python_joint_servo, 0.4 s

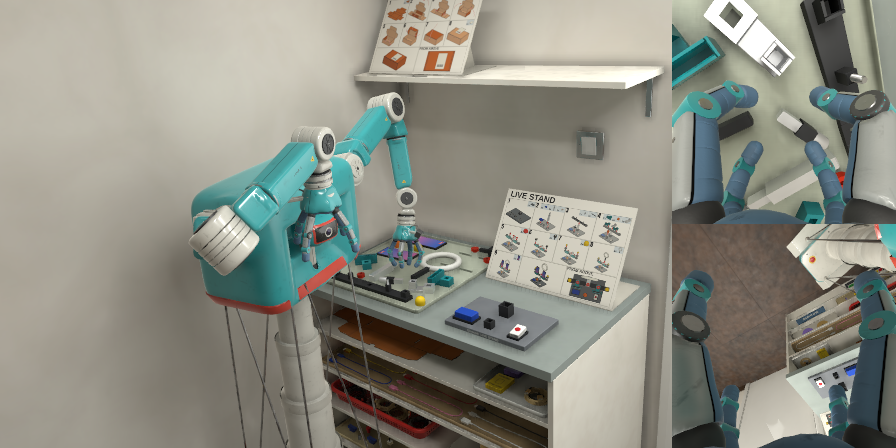R joints 92 66 -44 127 124 -108 1, 284 -209 453, 0 0 -100, 0 100 0, 126, tips 0 -73 123, 72 0 123, 0 72 123, -72 0 123. L joints 13 117 -90 127 -54 10 -111, 89 494 80, 4 -27 -96, 16 -95 27, 58, tips 0 35 123, 36 0 123, 0 -36 123, -36 0 123. Torso joints 564. Base. Camera 1040 -1264 961, -53 78 -34, 84 53 -11
right.servo_j([1.601, 1.145, -0.761, 2.222, 2.169, -1.885, 0.010])
right.gripper.move(0.126)
right.move_thumb(0.000, -0.073, 0.123)
right.move_index(0.072, 0.000, 0.123)
right.move_middle(0.000, 0.072, 0.123)
right.move_ring(-0.072, 0.000, 0.123)
left.servo_j([0.228, 2.045, -1.571, 2.215, -0.935, 0.183, -1.934])
left.gripper.move(0.058)
left.move_thumb(0.000, 0.035, 0.123)
left.move_index(0.036, 0.000, 0.123)
left.move_middle(0.000, -0.036, 0.123)
left.move_ring(-0.036, 0.000, 0.123)
torso.move(0.564)
base.move(0.000, 0.000, 0.000)

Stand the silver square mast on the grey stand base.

left.servo_j([0.124, 2.021, -1.777, 2.185, -0.769, -0.130, -1.912])
left.move_thumb(0.000, 0.036, 0.123)
left.move_ring(-0.035, 0.000, 0.123)
